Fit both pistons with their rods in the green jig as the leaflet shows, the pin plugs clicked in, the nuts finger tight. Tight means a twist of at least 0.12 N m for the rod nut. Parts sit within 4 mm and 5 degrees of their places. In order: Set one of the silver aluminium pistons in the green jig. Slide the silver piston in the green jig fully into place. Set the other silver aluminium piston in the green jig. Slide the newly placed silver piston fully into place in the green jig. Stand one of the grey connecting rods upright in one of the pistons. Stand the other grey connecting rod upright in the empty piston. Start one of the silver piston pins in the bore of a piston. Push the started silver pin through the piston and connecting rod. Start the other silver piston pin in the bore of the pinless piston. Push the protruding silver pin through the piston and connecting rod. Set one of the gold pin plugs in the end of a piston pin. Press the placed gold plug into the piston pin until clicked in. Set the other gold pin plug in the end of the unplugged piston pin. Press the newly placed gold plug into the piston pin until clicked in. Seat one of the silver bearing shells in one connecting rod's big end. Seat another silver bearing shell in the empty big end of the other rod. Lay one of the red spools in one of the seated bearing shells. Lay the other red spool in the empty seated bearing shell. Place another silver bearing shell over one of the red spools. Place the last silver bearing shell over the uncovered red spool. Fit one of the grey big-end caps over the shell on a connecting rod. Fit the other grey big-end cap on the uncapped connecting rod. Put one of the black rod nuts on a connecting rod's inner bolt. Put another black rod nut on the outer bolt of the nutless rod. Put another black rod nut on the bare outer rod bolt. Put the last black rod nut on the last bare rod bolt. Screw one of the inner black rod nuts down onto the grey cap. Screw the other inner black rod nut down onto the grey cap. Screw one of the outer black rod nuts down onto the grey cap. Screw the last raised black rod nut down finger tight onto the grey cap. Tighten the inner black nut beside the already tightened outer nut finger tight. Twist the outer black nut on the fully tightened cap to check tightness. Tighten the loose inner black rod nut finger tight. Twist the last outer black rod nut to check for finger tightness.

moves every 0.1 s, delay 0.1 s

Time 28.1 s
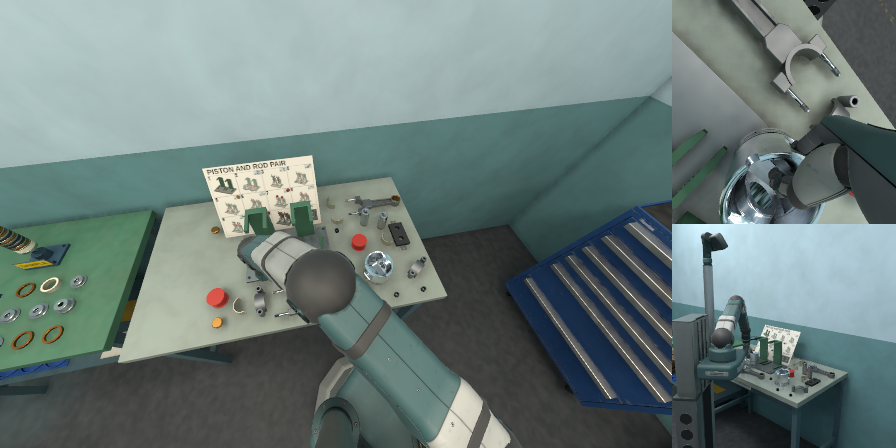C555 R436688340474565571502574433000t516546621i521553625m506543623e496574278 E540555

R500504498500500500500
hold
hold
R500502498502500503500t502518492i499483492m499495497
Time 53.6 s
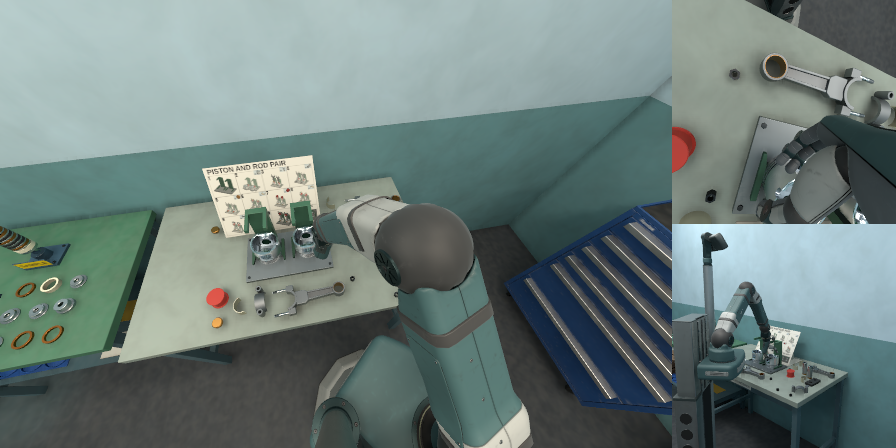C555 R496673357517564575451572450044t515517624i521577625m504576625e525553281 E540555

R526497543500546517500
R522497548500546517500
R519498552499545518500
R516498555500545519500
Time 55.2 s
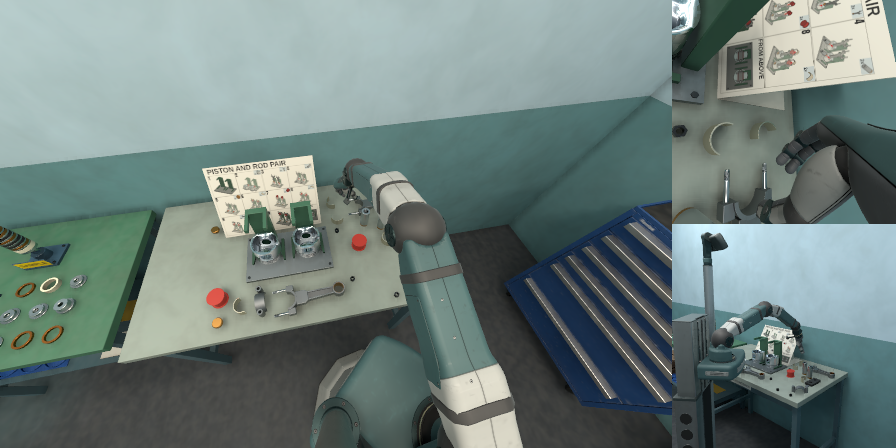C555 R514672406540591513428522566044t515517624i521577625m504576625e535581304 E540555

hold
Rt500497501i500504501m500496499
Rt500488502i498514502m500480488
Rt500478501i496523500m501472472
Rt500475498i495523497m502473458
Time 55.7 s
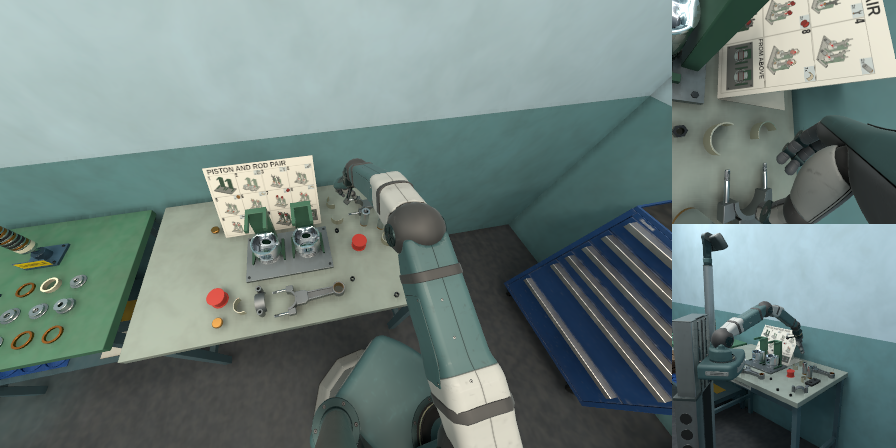C555 R514672406540591513428522565050t515510626i520586627m504563618e535581304 E540555

Rt500482497i496515496m502487463
Rm501495481
Rm500498493
Rm500500497
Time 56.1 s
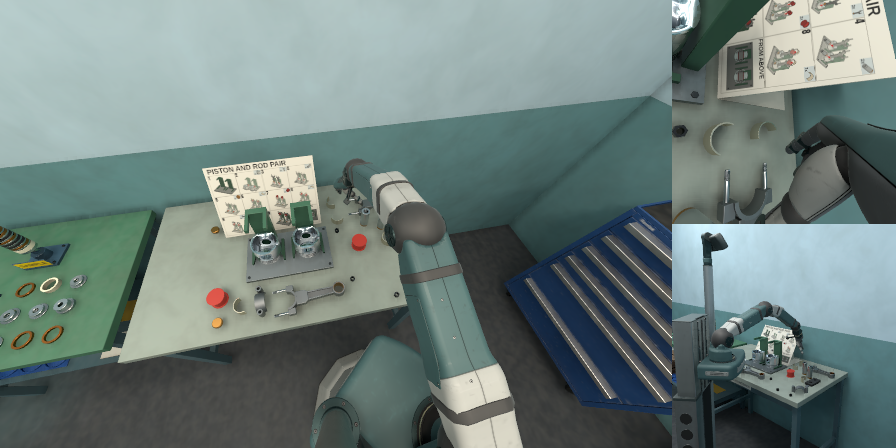C555 R514672406540591513428522565069t515489623i515602625m506543578e535581304 E540555

R501500501500501500500t500505501i500494500
R506503506500506503500t500511501i500488500m500501498
R513507514500512506500t500515501i500488500
R525515526500522511500t500513500i500489500
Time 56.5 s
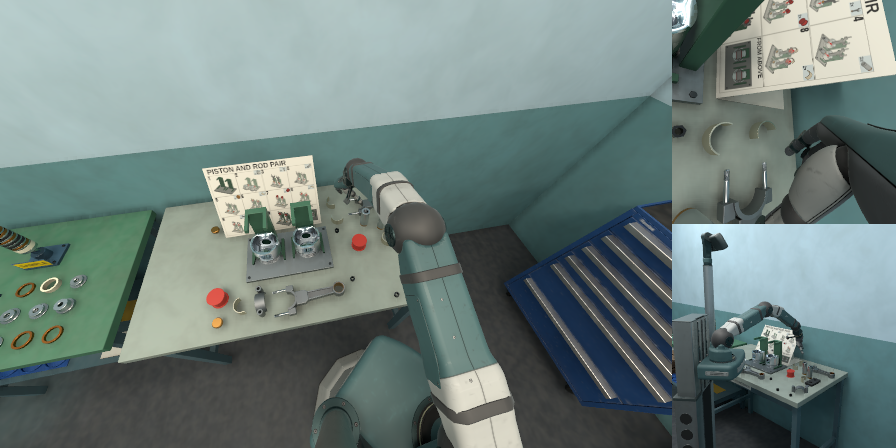C555 R516673408538592511431520569058t515496624i515593625m506544575e536584306 E540555

R534522535501531515500t500510500
R538529534502535518500t500507500i500489500m500500499
R537532527503534519500t500503500i500499500m500500499
R528528514504526515500m500499500
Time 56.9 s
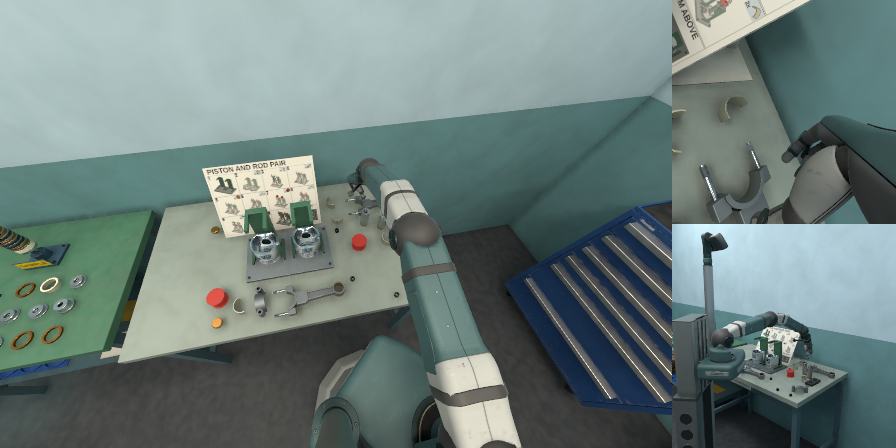C555 R528682420520598499462508592040t515508624i515582625m506544574e543603311 E540555

R518521503504518511500m500500501
R509511498503509506500
hold
hold
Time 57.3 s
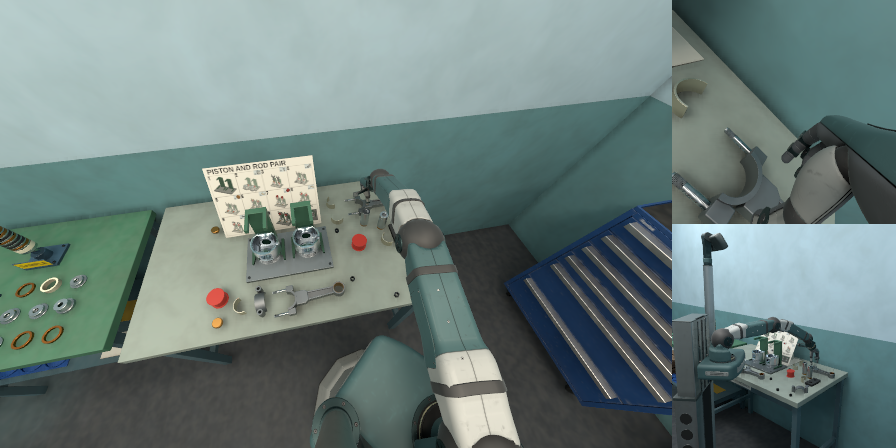C555 R534690422506600501483500599041t515508624i515585625m506544575e546603312 E540555

hold
R500508500
R500516500
R500525501500500500500
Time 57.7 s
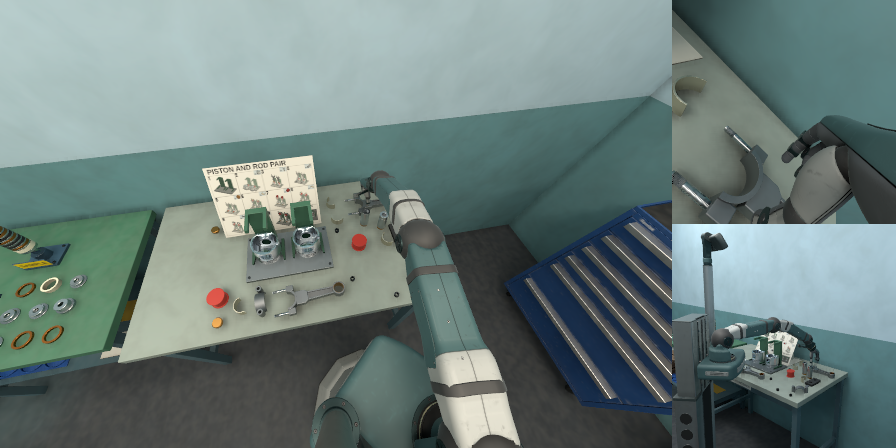C555 R534693422506600501483500599041t515508624i515585625m506544575e546606312 E540555

R500527501
R501525500
R501519500
R500511500
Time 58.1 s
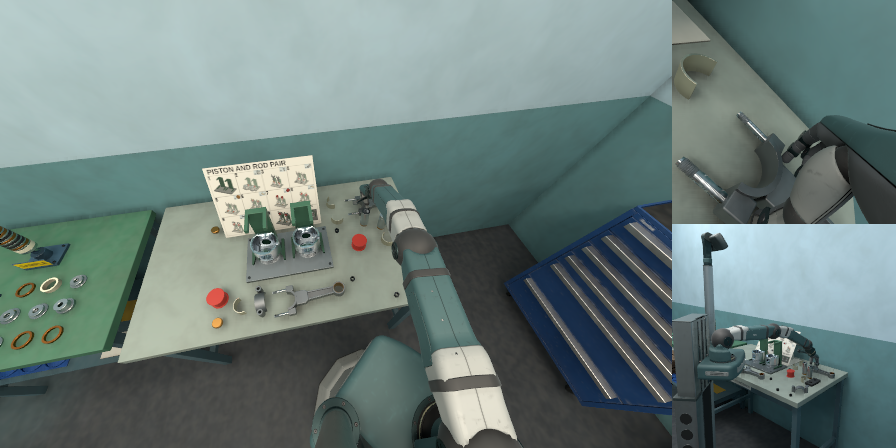C555 R534703422506600501483500599041t515508624i515585625m506544575e546615313 E540555

hold
hold
Rt500505500i500495500
hold
Ri500495500
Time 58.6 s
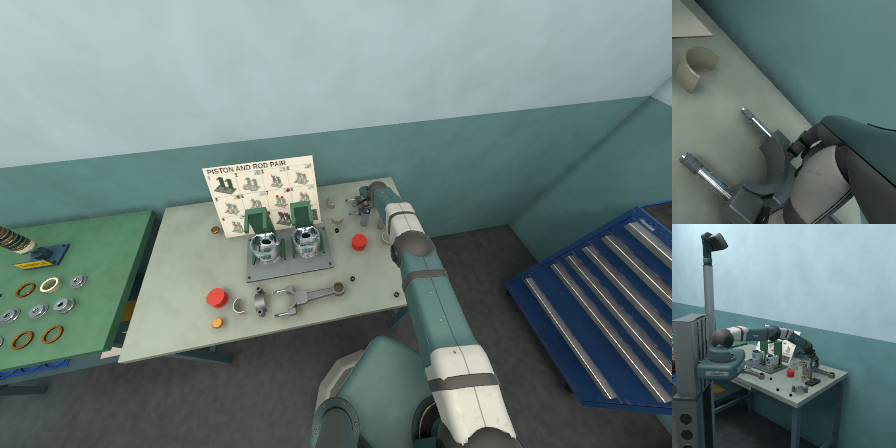C555 R534704422506600501483500599038t515510624i515583625m506544575e546617313 E540555

Rt500504500i500495500
Ri500495500
Rt500503500i500495500
Rt500504500i500499500
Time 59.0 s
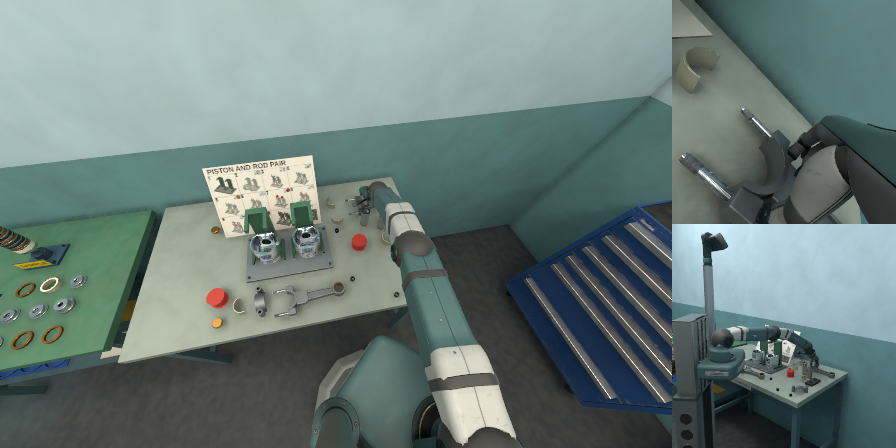C555 R534704422506600501483500599030t515515624i515577625m506544575e546617312 E540555

Rt500504500
Rt500499500
Rt501516497i502482497m500500498
Rt503533490i504465489m500500497
Rt505546482i507455480m500500497
Ri507456481m500500497
Rt505546482i508455480m500500497
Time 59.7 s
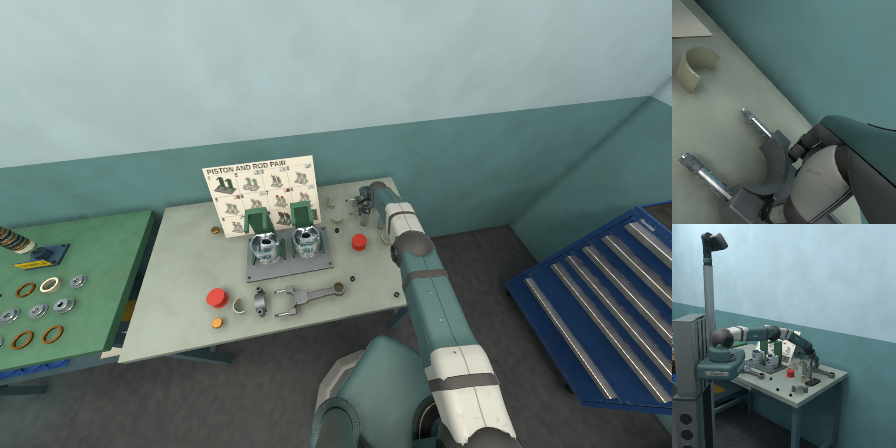C555 R534704422506600501483500599025t515519624i514575625m506544572e546617312 E540555

Rm500500497
Rt505545481m500500497
hold
Rm500500497
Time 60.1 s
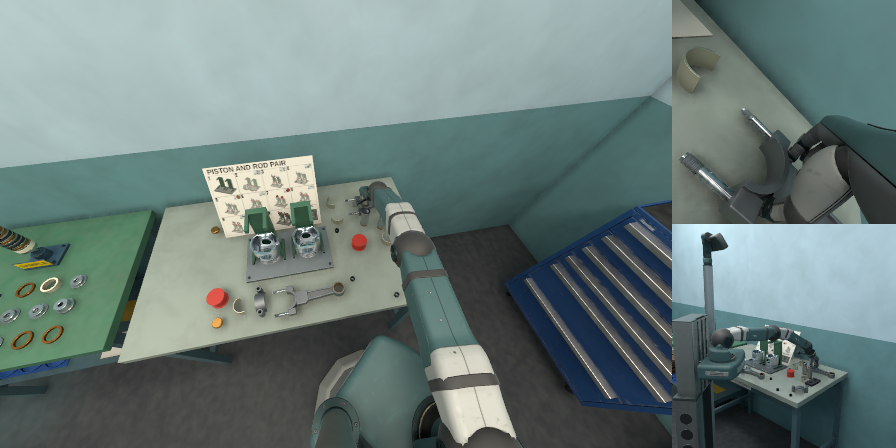C555 R534704422506600501483500599025t515520624i515575625m506544568e546616313 E540555

R501497501500502502500
R502494503500505504500i507454479m500500497
R503489505500509506500
R504482507500512509500
R507476509501516511500t506545481m500501498
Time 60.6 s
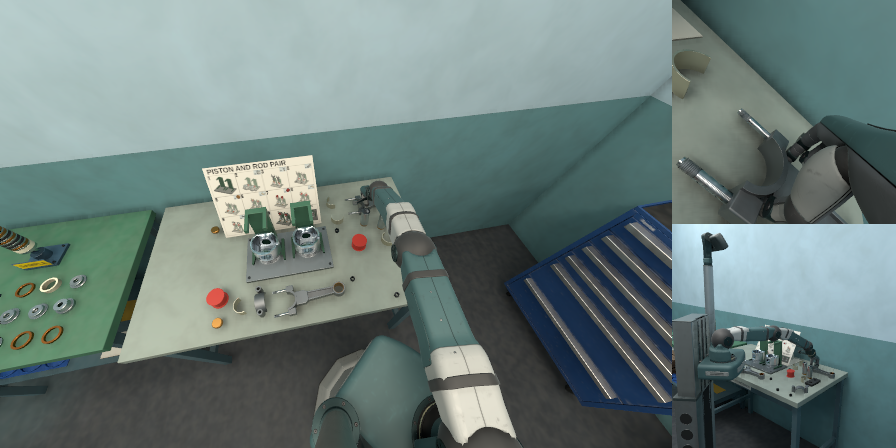C555 R535702423500600500492500600025t514520624i516575625m506544564e547616312 E540555

R510470511501520514500
R516468514502524517500
R522467517504527519500
R529468518506528519500t512544481
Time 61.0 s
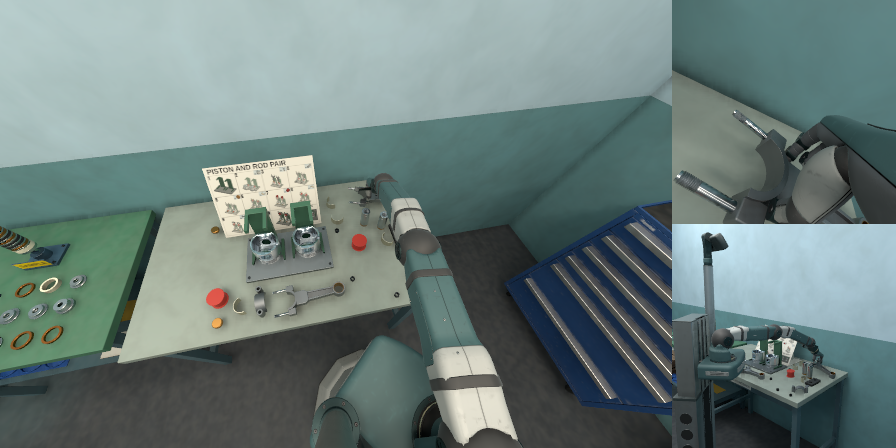C555 R538692428480598505522500598025t509520624i517575625m506545563e550613312 E540555

R534468518509528520500
R538469514511527520500
R540470508513526521500t513545481
R541471500516524520500
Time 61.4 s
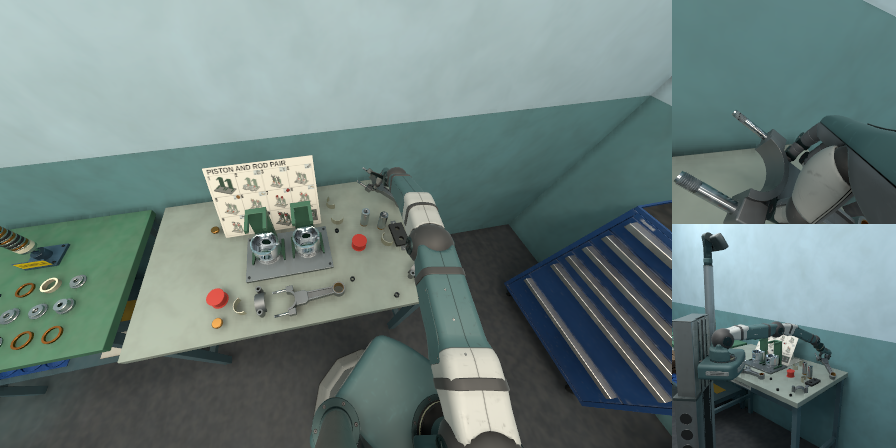C555 R550680436459587529557499582025t510520624i517575625m506545563e556604312 E540555

R541472492519522520500
R540475482521520519500
R538479474522518519500t513545481
R534483467524515518500
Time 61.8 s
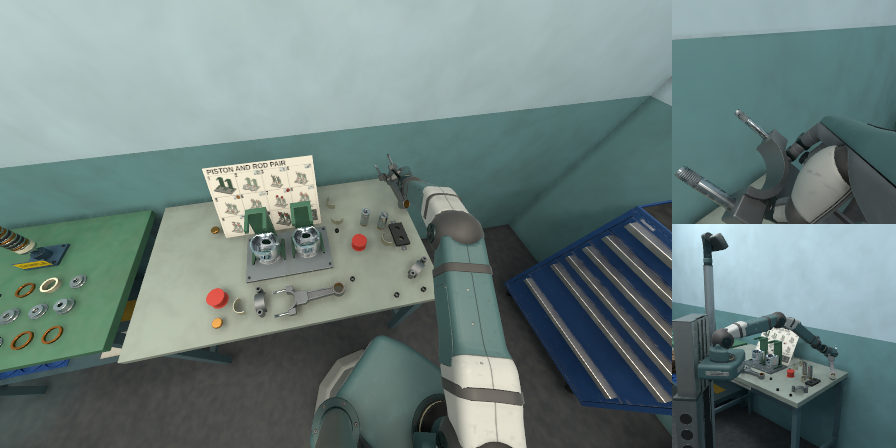C555 R565670434452561563579499562025t512520624i516575625m506545563e562589308 E540555

R530487463526513517500
R527491460527511516500
R524492460526508515500
R516480468520505511500
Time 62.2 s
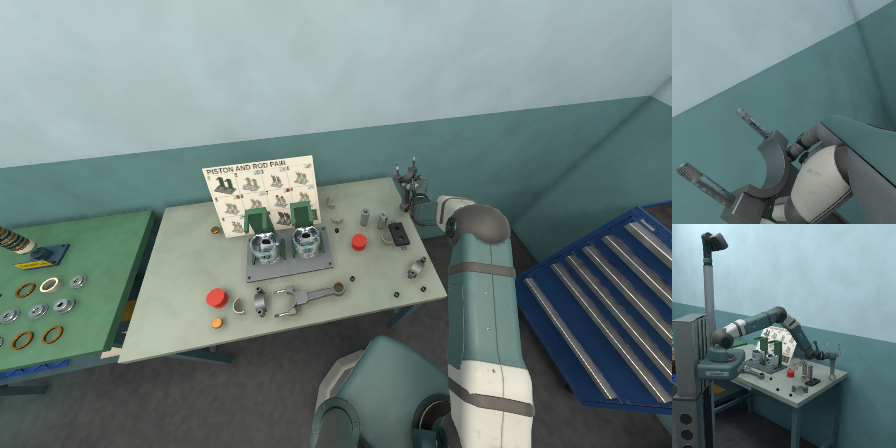C555 R577664419454522586588500547025t513520624i516575625m506545563e567586307 E540555

R507464477514502507500
R494451479508500501500i508455480
R482454474504498497500
R472461468502496496500
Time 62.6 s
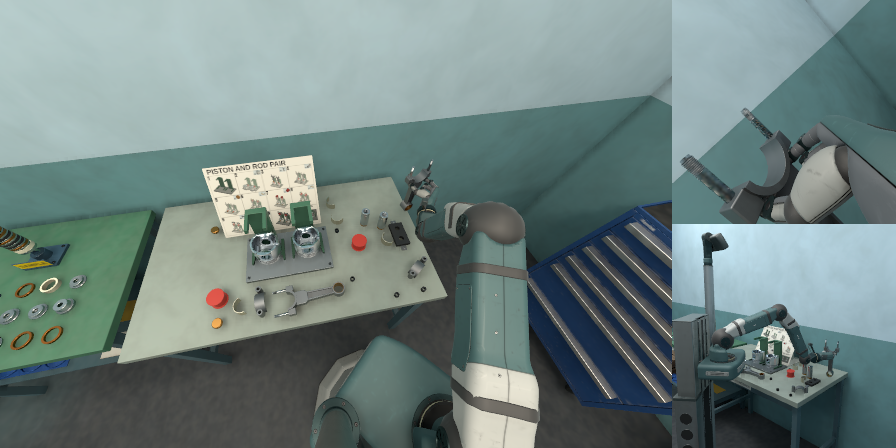C555 R579651408456505590590499544026t514519624i514575625m506545563e567575302 E540555

R466468463501496497500
R462472460500495497500
R459473458500494497500
R457476458500493499500
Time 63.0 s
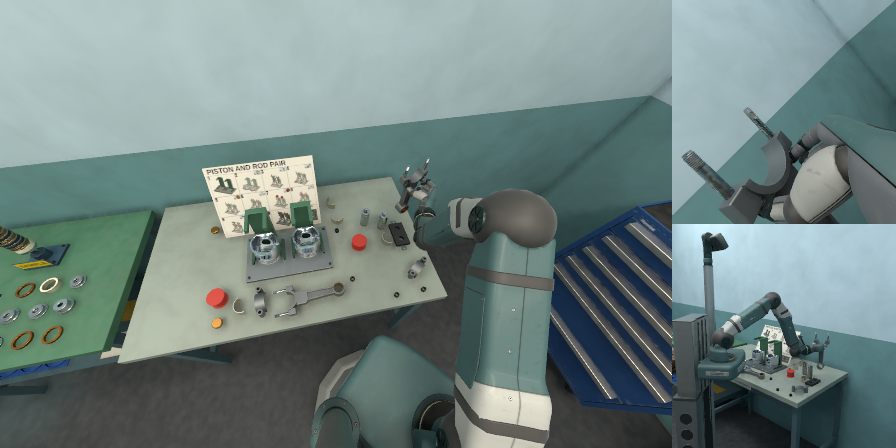C555 R566640393451507587587495549026t516519624i514575625m506545563e561560293 E540555

R455480458500493500500
R454483459500492501500
R453485460500491501500
R453487460500491502500
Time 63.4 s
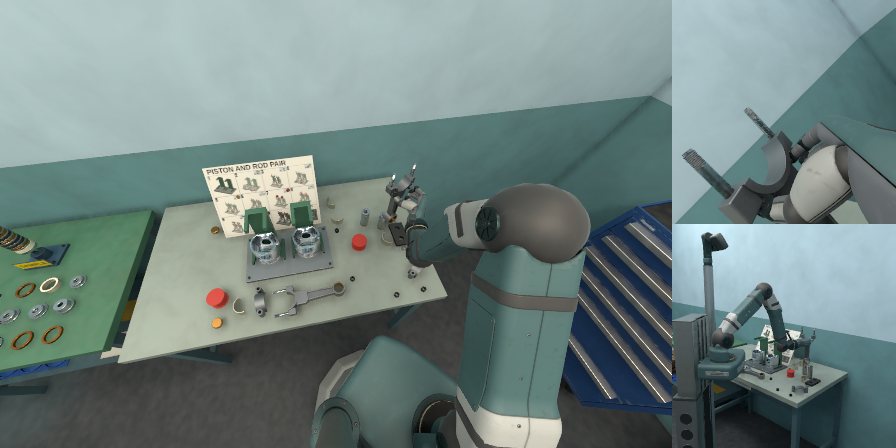C555 R549633376443507582582496558026t516519624i514575625m506545563e554550284 E540555

R455489462501491503500
R460491466501491503500
R465492471501492502500
R471493477500493501500
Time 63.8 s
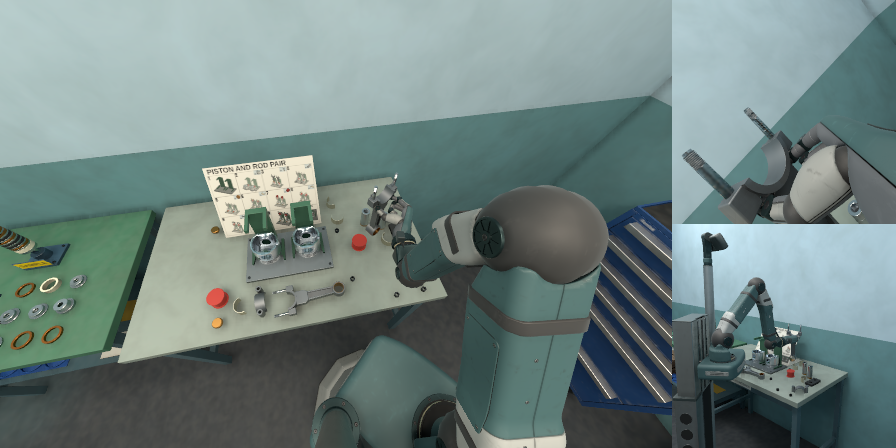C555 R533630361433505574574499567026t516519624i514575625m506545563e548545278 E540555

R476494482500494501500
R482495487
R488496491501497501500
Rt507545481
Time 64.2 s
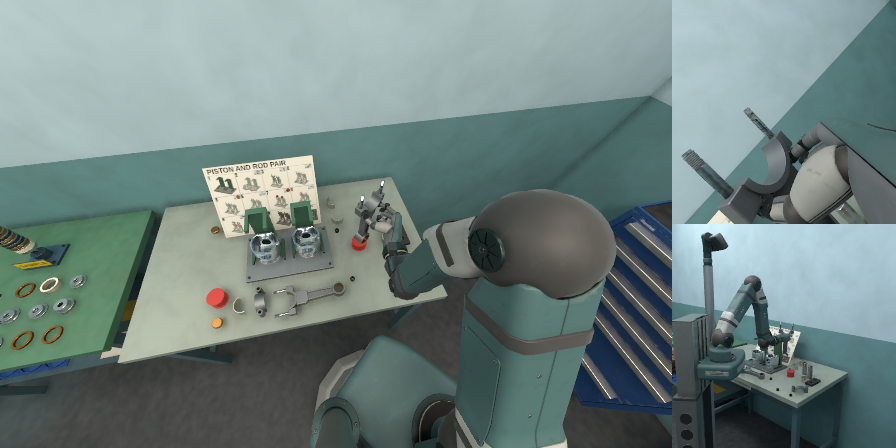C555 R525629354428504569570500572026t516519624i514575625m506545563e545544276 E540555

hold
hold
hold
hold
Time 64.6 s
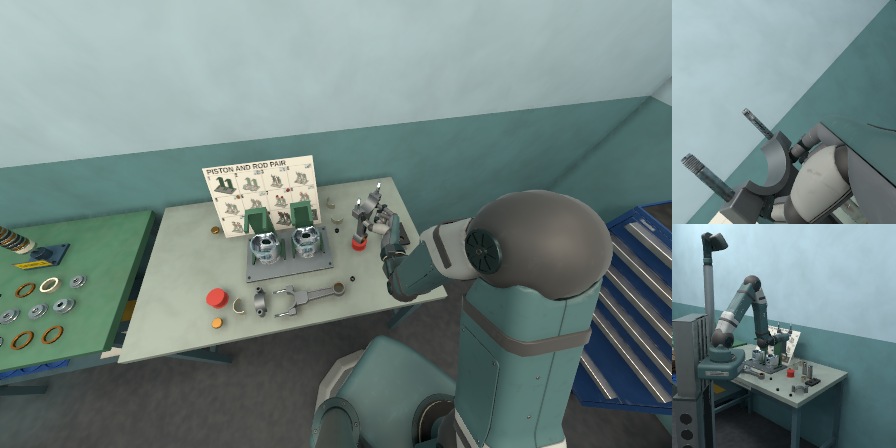C555 R523629353428504569569500572026t514519624i514575625m506545563e545544276 E540555

hold
R500497498
hold
hold
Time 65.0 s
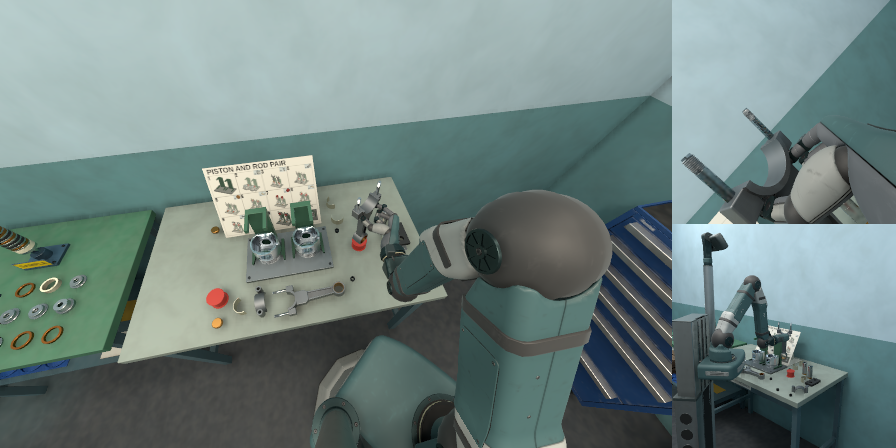C555 R523629353427504569569500573026t514519624i514575625m506545563e545544276 E540555

hold
hold
B500500494
B500500482
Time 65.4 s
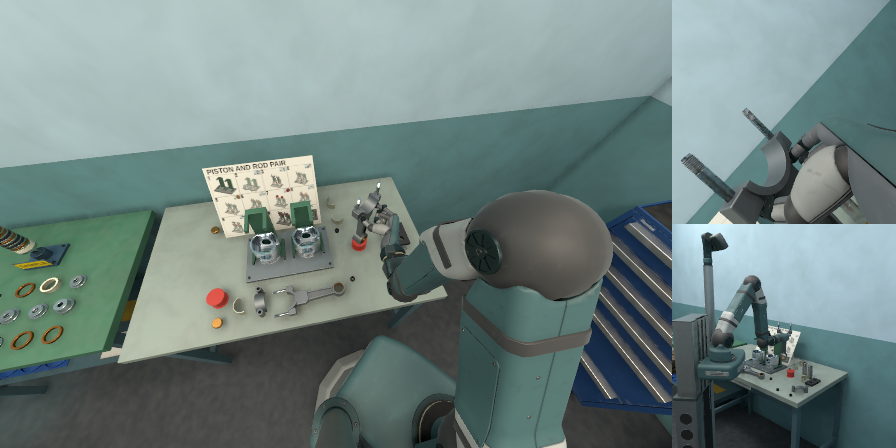C555 R523629353427504569569500573026t514519624i514575625m506545563e545544276 E540555

B500500468
R502497499 B500500455
R502497499 B500500445
B500500435
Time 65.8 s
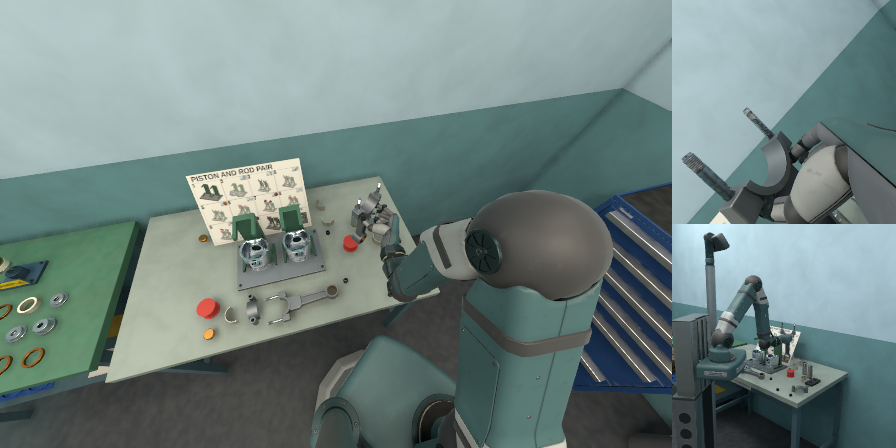C555 R524628353428503569569500572026t514519624i514575625m506545563e546544276 E540555

B500500428
R501497499 B500500422
B500500419
R502497499 B500500418
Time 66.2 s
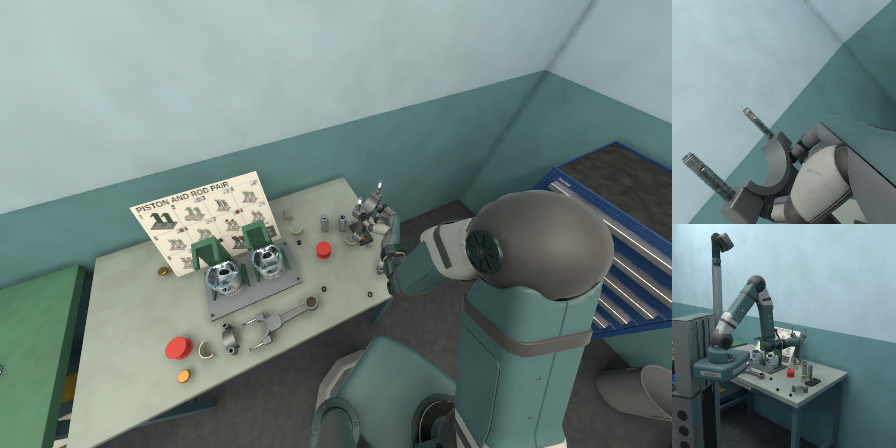C555 R524628353428503569569500572026t514519624i514575625m506545563e547544276 E540555

B500500420
R501498499500500500500 B500500424
B500500430
B500500437
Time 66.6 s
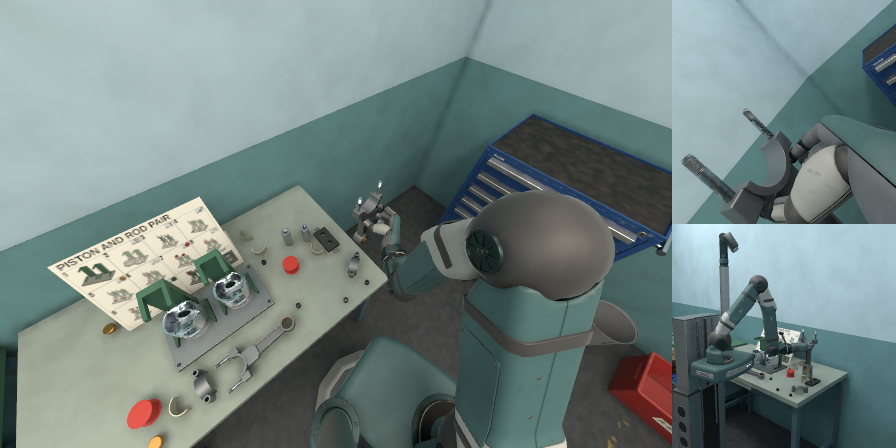C555 R524629353428504569569500572026t514519624i514575625m506545563e546544276 E540555

B500500447
R500497499 B500500459
R499497498 B500500472
B500500486
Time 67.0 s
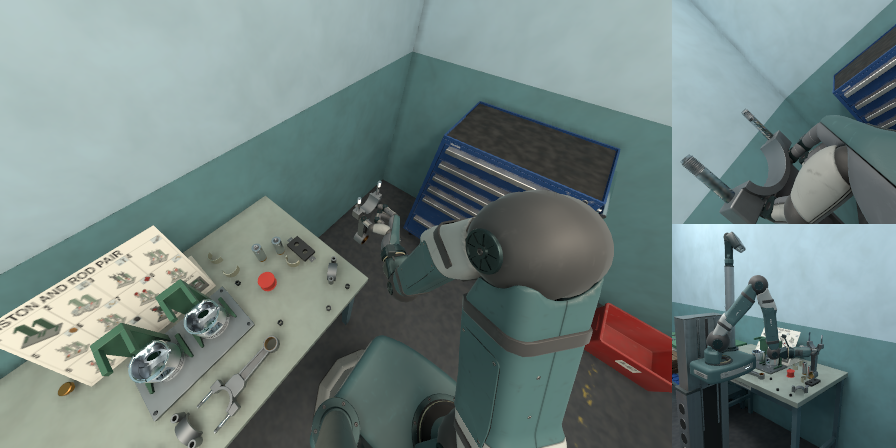C555 R524629353428504569569500572026t514519624i514575625m506545563e545544276 E540555

R499497499 B498500496
R499497499 B494500500
B489500501
B482500500
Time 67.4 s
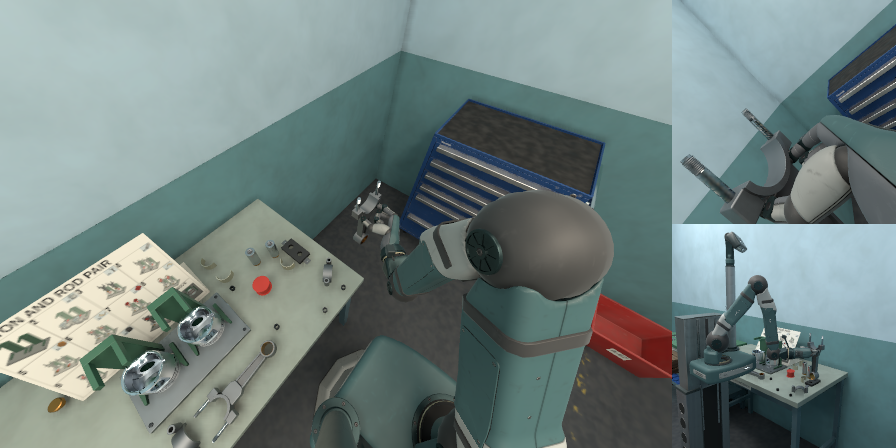C555 R523629353427504569569500573026t514519624i514575625m506545563e544544275 E540555

B476500500
B470500500
B465500500
B459500500
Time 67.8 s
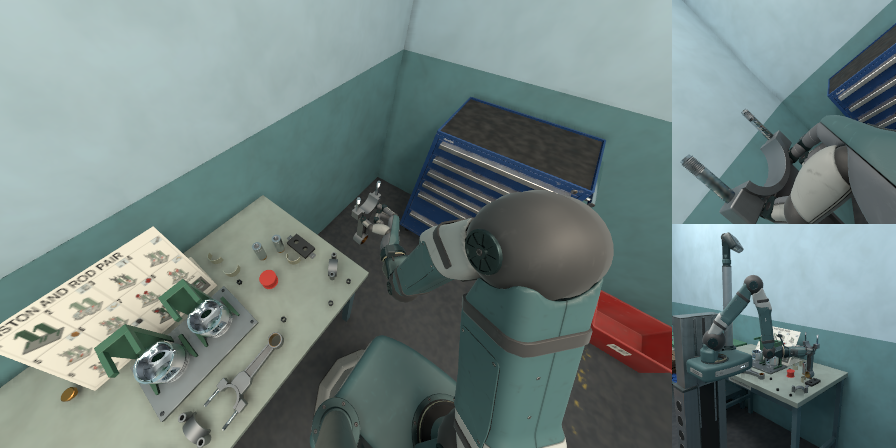C555 R523629353427504569569500573026t514519624i514575625m506545563e544544274 E540555

B453500500
B449500500
B444500500
B440500499
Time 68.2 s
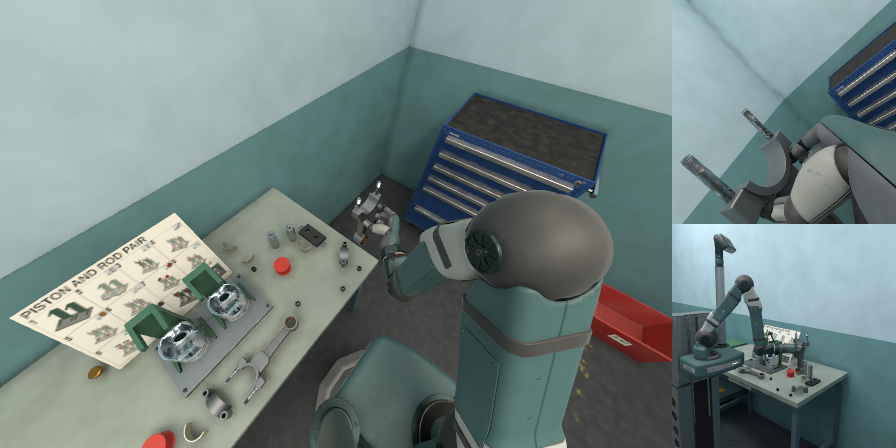C555 R523629353427504569569500573026t514519624i514575625m506545563e543544273 E540555

B436500499
B433500499
B429500500
B427500500
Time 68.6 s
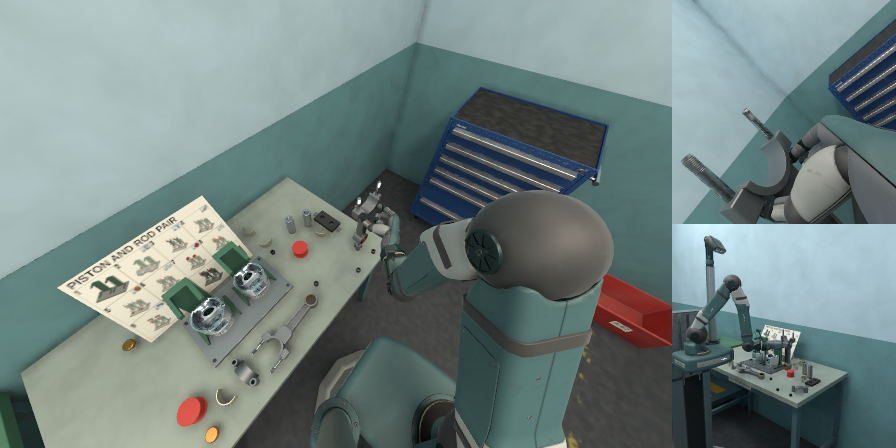C555 R523629353427504569569500573026t514519624i514575625m506545563e545544276 E540555

B425500500
B424500499
B422500499
B422500499
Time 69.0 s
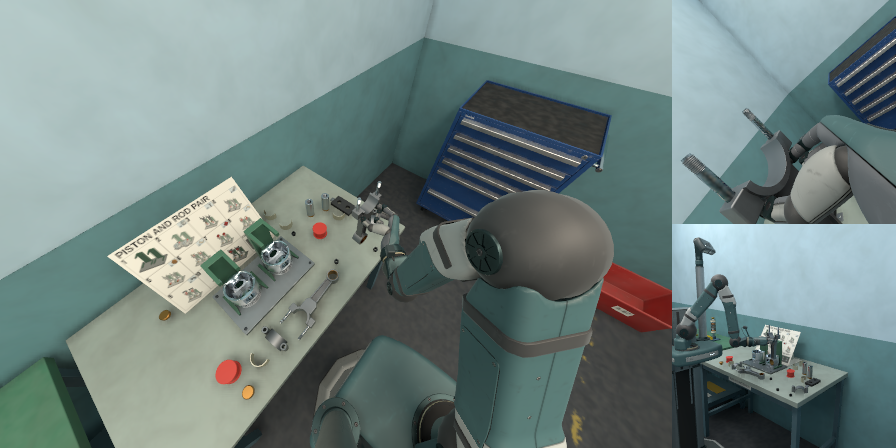C555 R523629353427504569569500573026t514519624i514575625m506545563e542544273 E540555

R500497499 B421500500
B421500500
B422500500
B423500499
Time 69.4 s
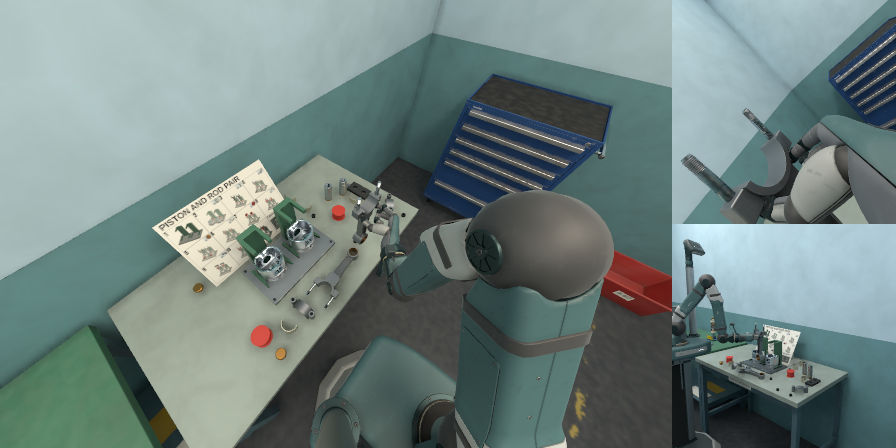C555 R523629353427504569569500573026t514519624i514575625m506545563e542544273 E540555

B426500499
Rt508545480 B427500499
B430500500
B433500500
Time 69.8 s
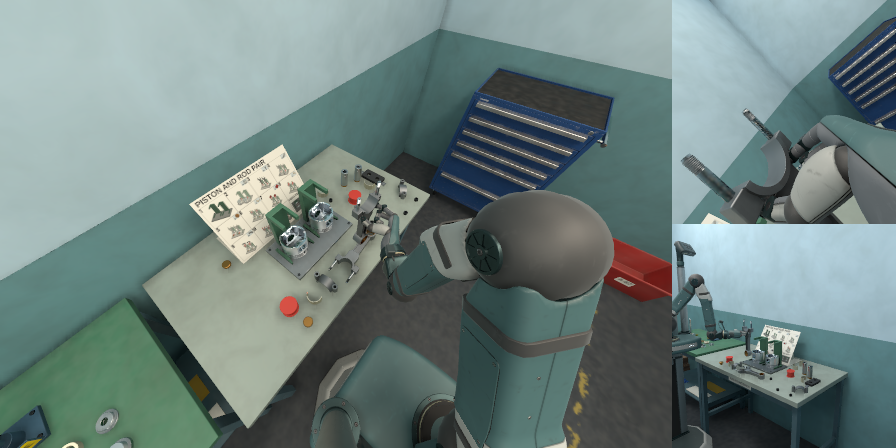C555 R523629353427504569569500573025t513520624i514575625m506545563e543544273 E540555

B437500500
B440500499
B445500499
B449500500
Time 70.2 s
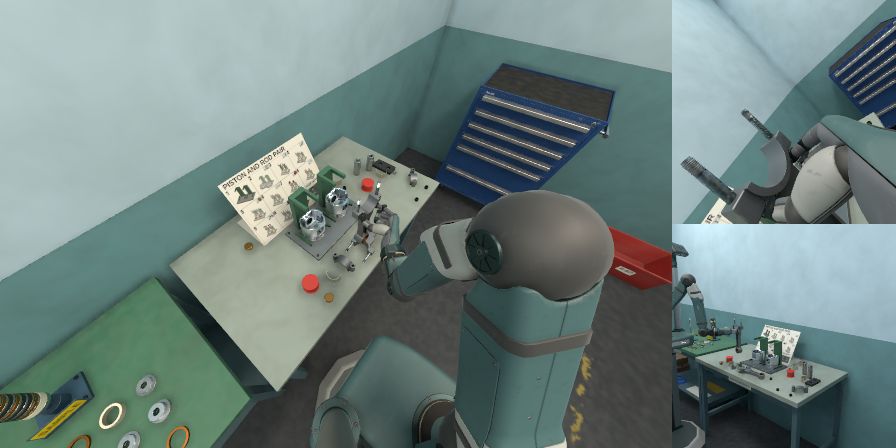C555 R523628353428504569569500573025t513520624i514575625m506545563e543544274 E540555

B454500500
B459500500
B465500500
B470500500
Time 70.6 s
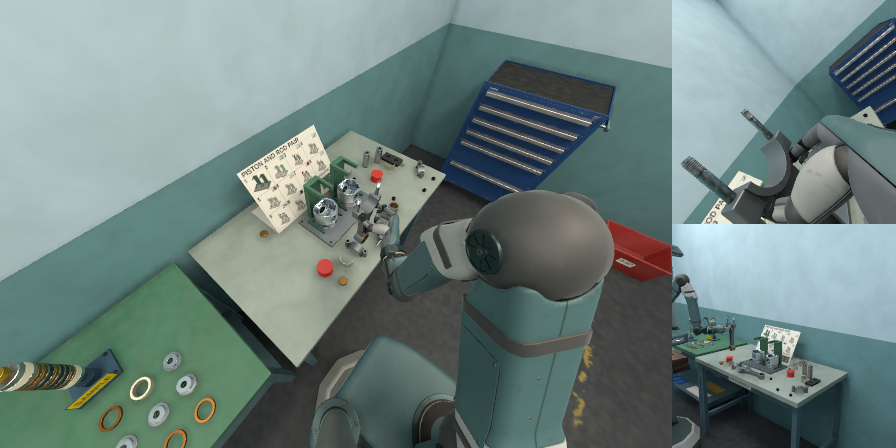C555 R523628353428504569569500573025t512520624i514575625m506545563e544544275 E540555

B477500500
B483500500
B489500500
B494500500
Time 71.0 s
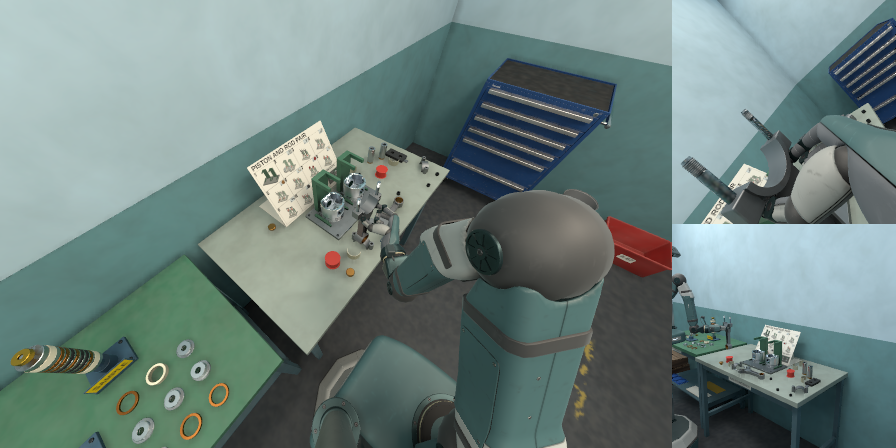C555 R523629353428504569569500573025t512520624i514575625m506545563e545544275 E540555

hold
hold
R500498503
R498498507
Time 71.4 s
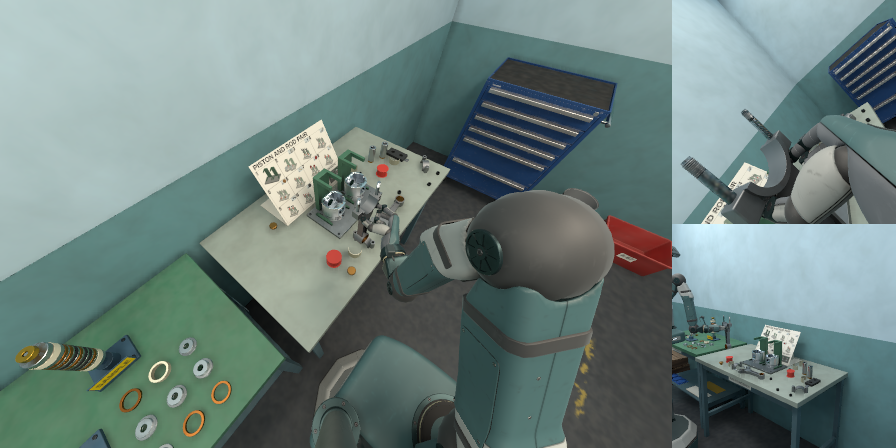C555 R523629353427504569569500573025t512520624i514575625m506545563e545544276 E540555

R496499514500500500500
R494500520
R493501528500499500500
R491501535
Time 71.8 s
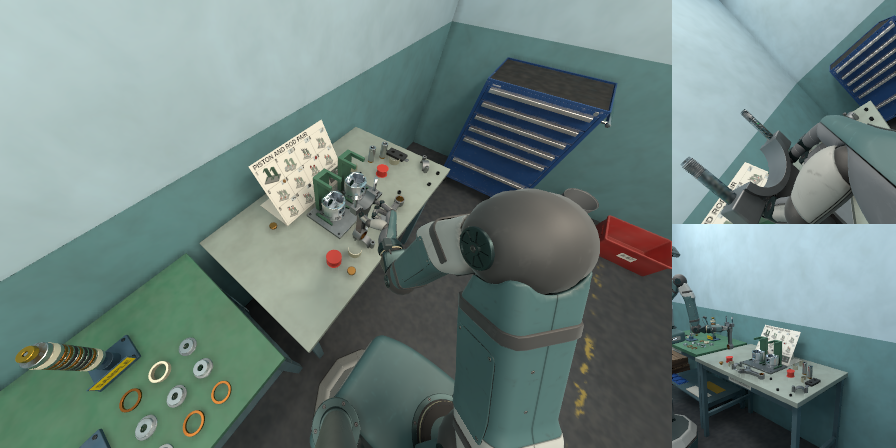C555 R521629360427504568568500573025t512520624i514575625m506545563e544546279 E540555

R489502543t511545481
R488502549501499500500
R488503551
R488503550
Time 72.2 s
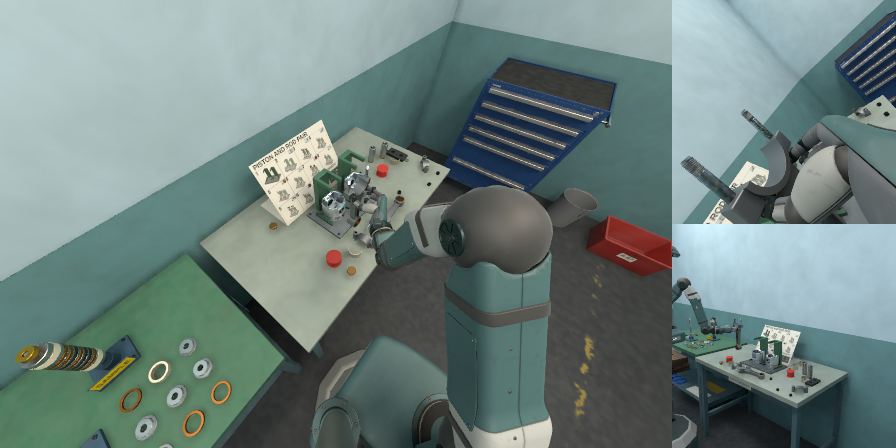C555 R516631378426503568568500574025t514520624i514575625m506545563e542553287 E540555

R488502547
R487501543500499500500
R484501537500499500500
R481501531500498500500
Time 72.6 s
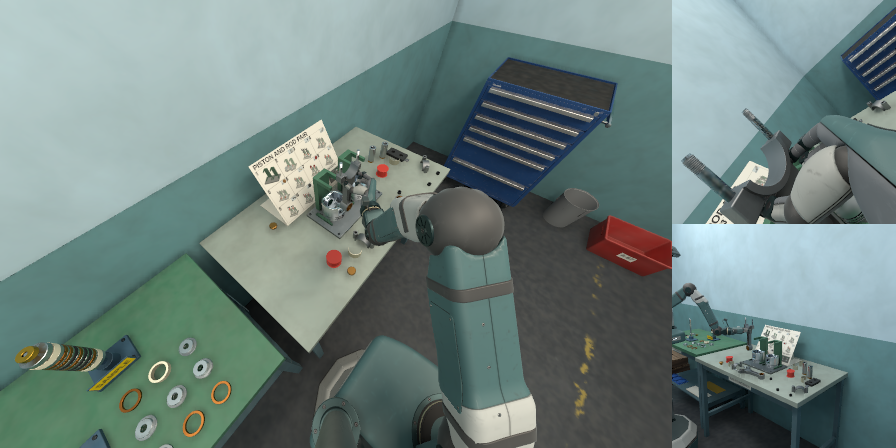C555 R510634398425503566566500575025t514520624i514575625m506545563e539562294 E540555

R481500524501498500500
R482499517501498500500
R486498512500498500500
R489497509
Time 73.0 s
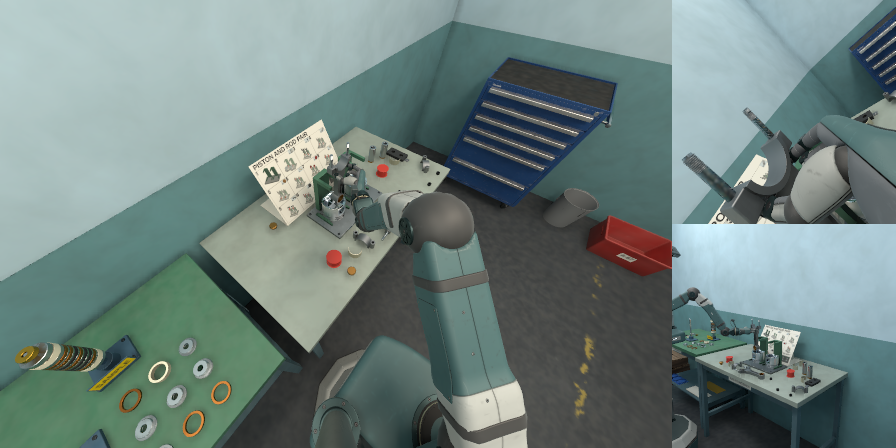C555 R502636407423503564564500577025t514520624i514575625m506545563e536568298 E540555

R492497506500499500500
R494497504
R497497502
hold
